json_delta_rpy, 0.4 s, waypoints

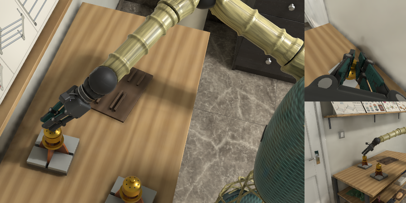R 841 307 188, 53 49 -69, 67 -74 -1, 14. Base. Camera 299 1097 1473, 17 -62 -77, -91 -40 11

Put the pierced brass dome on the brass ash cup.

{"arm": {"position": {"x": -0.2, "y": -0.1, "z": -8.3}, "rotation": {"roll": 0.3, "pitch": -0.7, "yaw": 0.0}, "grip": 0.00}}
